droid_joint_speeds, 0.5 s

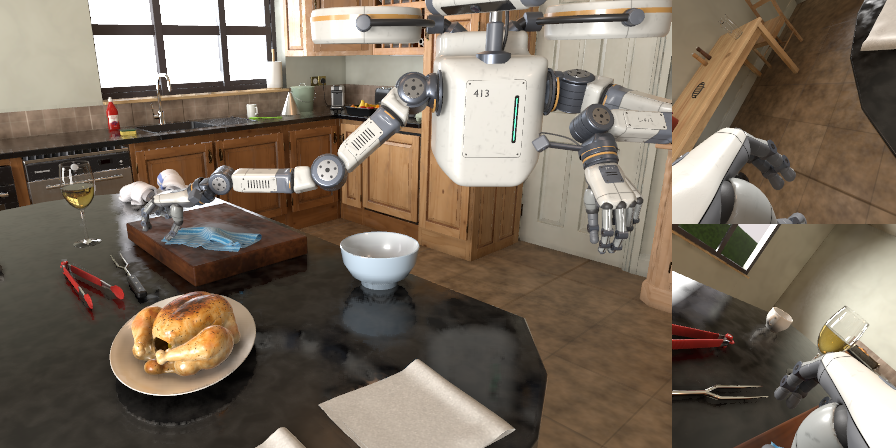R joints 21 42 91 49 -29 -28 9, 129 -818 83, -3 -43 -90, -9 -90 43, 44, tips 15 18 124, 23 77 125, 6 76 125, -10 40 66, -21 39 59. L joints 70 51 -77 128 43 -92 79, 422 142 172, -3 4 -100, -99 -12 2, 30, tips 15 -24 124, 24 -70 125, 6 -70 125, -10 -40 66, -21 -39 60. Torso joints 718. Camera 1382 -249 511, -95 -9 -31, -9 100 -2

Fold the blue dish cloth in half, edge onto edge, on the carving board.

[0.00, 0.01, 0.02, -0.06, -0.04, 0.06, 0.04, 0.55, 0.000, 0.000, 0.000, 0.000, 0.000, 0.000, 0.000, 0.000, 0.000, 0.000, 0.000, 0.000, 0.000, 0.000, 0.000, 0.00, 0.00, 0.00, 0.00, 0.00, 0.00, 0.00, 0.68, 0.000, 0.000, 0.000, 0.000, 0.000, 0.000, 0.000, 0.000, 0.000, 0.000, 0.000, 0.000, 0.000, 0.000, 0.000, 0.000]
